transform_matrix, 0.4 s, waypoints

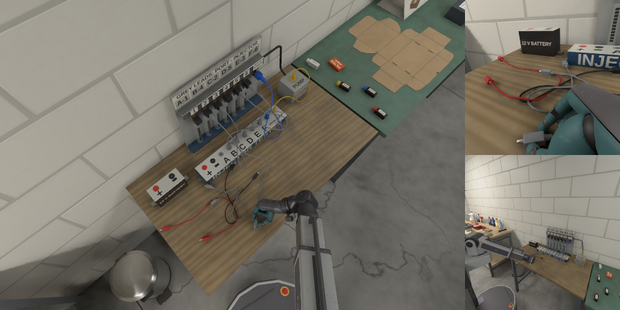R 509 -150 792, -24 63 -74, 93 37 1, 1, tips 17 34 121, 16 67 122, 7 32 70, -7 29 64, -17 31 57. Base. Camera 339 40 1949, 38 -20 -90, -50 -87 -2
matrix: -0.279 0.929 -0.242 0.509 0.685 0.369 0.628 -0.150 0.673 0.009 -0.740 0.792; gripper: 0.001; thumb: 0.017 0.034 0.121; index: 0.016 0.067 0.122; middle: 0.007 0.032 0.070; ring: -0.007 0.029 0.064; little: -0.017 0.031 0.057
base: 0.000 0.000 0.000

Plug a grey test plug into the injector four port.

matrix: -0.302 0.926 -0.227 0.508 0.719 0.378 0.583 -0.148 0.626 0.013 -0.780 0.792; gripper: 0.006; thumb: 0.014 0.030 0.122; index: 0.015 0.066 0.123; middle: 0.006 0.036 0.087; ring: -0.008 0.031 0.077; little: -0.018 0.033 0.071
